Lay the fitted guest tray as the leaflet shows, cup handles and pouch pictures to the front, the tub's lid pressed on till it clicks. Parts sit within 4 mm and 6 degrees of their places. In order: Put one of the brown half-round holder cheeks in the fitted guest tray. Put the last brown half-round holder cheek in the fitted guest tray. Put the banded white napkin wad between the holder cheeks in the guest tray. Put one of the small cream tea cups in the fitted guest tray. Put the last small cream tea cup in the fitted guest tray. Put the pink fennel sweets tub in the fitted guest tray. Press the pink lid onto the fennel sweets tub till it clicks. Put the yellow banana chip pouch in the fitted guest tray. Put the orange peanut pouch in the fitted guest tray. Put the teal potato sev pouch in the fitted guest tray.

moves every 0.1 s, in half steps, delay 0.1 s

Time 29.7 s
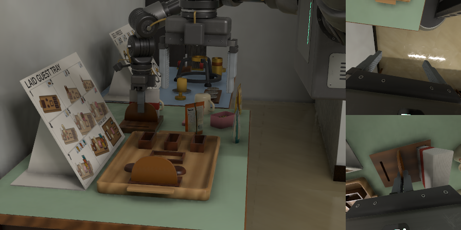C516 R475632700500600500514500599004e529533704 L511567501500600500597500475110e534483446

R505430470
R507444439
R510466409500500500500
R513484393e484482481
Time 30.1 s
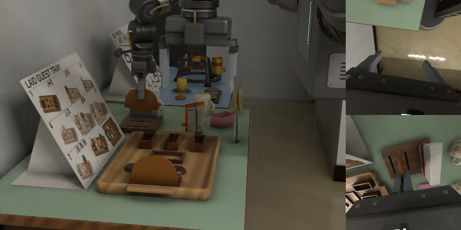C516 R476619694499600500515500599004e531525705 L511567501500600500597500475110e534483446

R513492389
R514496391500500500500
R515496390
R514494391
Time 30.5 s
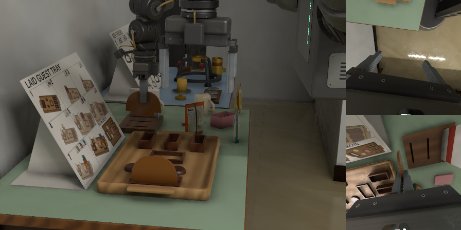C516 R478617671499600501515499599004e526523700 L511567501500600500597500475110e534483446

R514494391498500501500
R513496389499500503500
R514496391e461498441
R514494391e460496434
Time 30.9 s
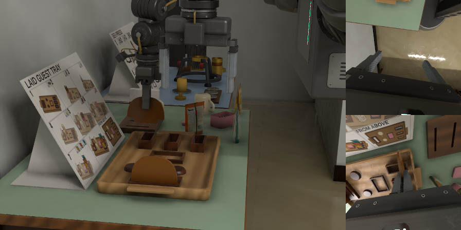C516 R481616649498600500515500599004e519523691 L511567501500600500597500475110e534483446

R514494391e461484425
R514496391e462476412
R512494391501500502500
R514494391
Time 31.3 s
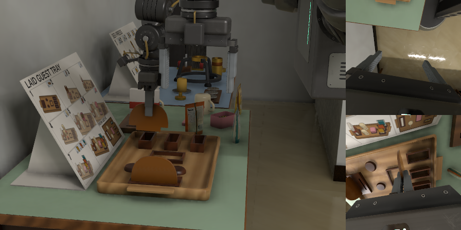C516 R484615626497600500515500599004e511520675 L510567501500600500597500475110e534483446

R514494393
R514494391
R513496393499500503500
R514494391e488494401
